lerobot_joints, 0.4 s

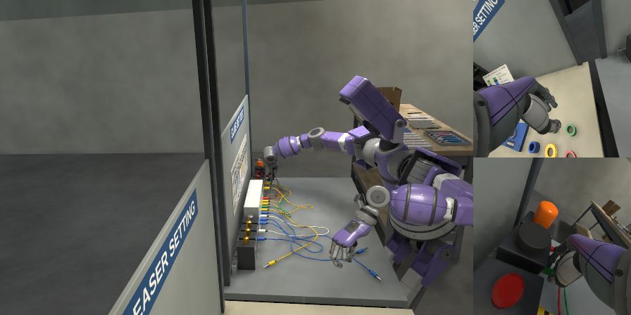R joints 99 78 -102 52 65 -71 106, 332 -750 59, 2 -2 -100, -50 -87 1, 6, tips 9 36 124, 25 57 124, 4 58 126, -10 42 56. L joints 142 86 -112 124 66 -69 53, 461 351 224, 0 0 -100, -98 -18 0, 26, tips 15 -26 124, 23 -67 126, 6 -68 125, -10 -40 66. Torso joints 444. Base. Camera 973 1218 899, -20 -93 -32, -97 23 -5
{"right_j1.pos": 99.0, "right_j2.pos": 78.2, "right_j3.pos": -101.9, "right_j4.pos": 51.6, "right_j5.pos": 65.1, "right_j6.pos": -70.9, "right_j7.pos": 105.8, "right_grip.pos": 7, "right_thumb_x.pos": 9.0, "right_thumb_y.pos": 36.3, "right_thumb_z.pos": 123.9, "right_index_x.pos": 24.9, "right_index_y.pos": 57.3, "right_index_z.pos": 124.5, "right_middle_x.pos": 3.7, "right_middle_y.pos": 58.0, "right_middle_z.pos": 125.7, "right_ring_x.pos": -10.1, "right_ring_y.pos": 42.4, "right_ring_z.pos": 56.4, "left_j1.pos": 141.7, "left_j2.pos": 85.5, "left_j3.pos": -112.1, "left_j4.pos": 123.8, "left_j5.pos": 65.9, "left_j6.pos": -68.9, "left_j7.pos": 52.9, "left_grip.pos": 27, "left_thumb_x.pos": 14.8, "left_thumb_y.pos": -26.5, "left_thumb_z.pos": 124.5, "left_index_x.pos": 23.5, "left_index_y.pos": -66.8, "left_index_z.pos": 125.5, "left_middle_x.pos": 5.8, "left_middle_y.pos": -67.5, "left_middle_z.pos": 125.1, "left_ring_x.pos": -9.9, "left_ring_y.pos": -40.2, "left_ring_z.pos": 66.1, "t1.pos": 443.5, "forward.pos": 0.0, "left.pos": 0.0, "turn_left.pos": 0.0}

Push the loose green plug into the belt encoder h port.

{"right_j1.pos": 98.9, "right_j2.pos": 79.6, "right_j3.pos": -101.8, "right_j4.pos": 53.8, "right_j5.pos": 64.6, "right_j6.pos": -70.9, "right_j7.pos": 106.6, "right_grip.pos": 0, "right_thumb_x.pos": 18.9, "right_thumb_y.pos": 67.4, "right_thumb_z.pos": 110.2, "right_index_x.pos": 21.5, "right_index_y.pos": 44.3, "right_index_z.pos": 119.1, "right_middle_x.pos": 4.8, "right_middle_y.pos": 42.9, "right_middle_z.pos": 118.0, "right_ring_x.pos": -10.1, "right_ring_y.pos": 42.4, "right_ring_z.pos": 56.4, "left_j1.pos": 141.7, "left_j2.pos": 85.6, "left_j3.pos": -112.1, "left_j4.pos": 123.9, "left_j5.pos": 65.9, "left_j6.pos": -69.0, "left_j7.pos": 52.9, "left_grip.pos": 26, "left_thumb_x.pos": 14.9, "left_thumb_y.pos": -26.4, "left_thumb_z.pos": 124.5, "left_index_x.pos": 24.0, "left_index_y.pos": -67.3, "left_index_z.pos": 125.5, "left_middle_x.pos": 5.8, "left_middle_y.pos": -67.6, "left_middle_z.pos": 125.1, "left_ring_x.pos": -9.9, "left_ring_y.pos": -40.1, "left_ring_z.pos": 66.2, "t1.pos": 443.5, "forward.pos": 0.0, "left.pos": 0.0, "turn_left.pos": 0.0}
